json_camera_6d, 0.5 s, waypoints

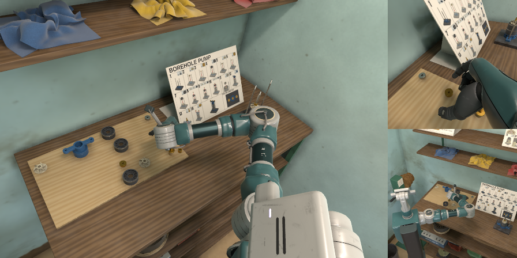R -141 -4 1050, -56 19 80, 64 -51 57, 46, tips 15 5 125, 15 89 125, 6 43 74, -10 40 66, -21 39 60. Base. Camera 886, 12 -68 -72
{"arm": {"position": [-0.141, -0.004, 1.050], "rotation": [-0.517, -0.841, -0.161, 0.645, -0.507, 0.572], "gripper": 0.046, "thumb": [0.015, 0.005, 0.125], "index": [0.015, 0.089, 0.125], "middle": [0.006, 0.043, 0.074], "ring": [-0.010, 0.040, 0.066], "little": [-0.021, 0.039, 0.060]}, "base": [0.000, 0.000, 0.000]}

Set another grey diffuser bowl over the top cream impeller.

{"arm": {"position": [-0.272, 0.055, 1.033], "rotation": [-0.543, -0.814, -0.208, 0.584, -0.544, 0.603], "gripper": 0.046, "thumb": [0.015, 0.005, 0.125], "index": [0.015, 0.088, 0.125], "middle": [0.006, 0.044, 0.073], "ring": [-0.010, 0.040, 0.066], "little": [-0.021, 0.039, 0.059]}, "base": [0.000, 0.000, 0.000]}
